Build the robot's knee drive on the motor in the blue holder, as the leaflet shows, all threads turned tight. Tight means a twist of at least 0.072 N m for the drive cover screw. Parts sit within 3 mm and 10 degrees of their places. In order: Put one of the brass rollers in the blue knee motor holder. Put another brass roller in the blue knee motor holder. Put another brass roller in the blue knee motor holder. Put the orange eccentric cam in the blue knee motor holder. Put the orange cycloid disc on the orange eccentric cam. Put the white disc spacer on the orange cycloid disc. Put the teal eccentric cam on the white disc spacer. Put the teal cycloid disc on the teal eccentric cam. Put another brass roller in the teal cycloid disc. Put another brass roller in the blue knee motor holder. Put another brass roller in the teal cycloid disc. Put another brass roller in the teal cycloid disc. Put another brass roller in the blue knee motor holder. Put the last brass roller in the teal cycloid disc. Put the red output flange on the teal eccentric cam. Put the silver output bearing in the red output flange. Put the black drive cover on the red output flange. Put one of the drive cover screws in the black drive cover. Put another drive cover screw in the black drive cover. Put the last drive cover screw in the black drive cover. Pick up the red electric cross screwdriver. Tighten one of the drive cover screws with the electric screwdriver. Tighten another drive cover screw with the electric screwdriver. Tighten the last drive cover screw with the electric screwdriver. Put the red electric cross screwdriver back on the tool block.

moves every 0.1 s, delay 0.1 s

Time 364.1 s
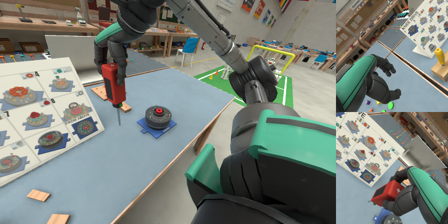C537 R473537340500600500415500552035t517521624i524571625m507571625r490543556l478542551e570526333 L375527192491598515549518415040t515481625i523425626m506426625r490459566l479461560e439532115 E450531

R534498550
R535498550500498500500
R535498549500497500500
R533498548501497500500t503540485i497478493
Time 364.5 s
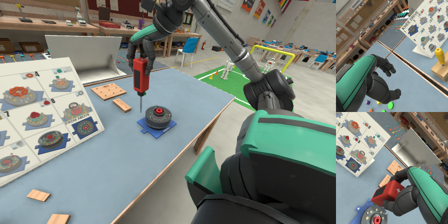C537 R486537359500600499413500550035t517521624i524571625m507571625r490543556l478542551e579530329 L375528192491598515549518415040t515481625i523425626m506426625r490459566l479461560e439532115 E450531

R529499542501497500500
R524499534
R515502521
R507505510
